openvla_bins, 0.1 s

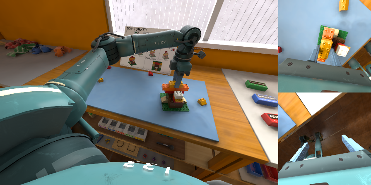R 454 99 61, 0 75 66, 79 40 -46, 110. L 180 -48 515, 0 75 66, -2 66 -75, 33. Base. Head 38 41. Camera 415, 0 -75 -66

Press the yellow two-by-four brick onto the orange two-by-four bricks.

128 128 128 128 128 128 255 128 123 123 128 128 128 112 128 128 128 128 128
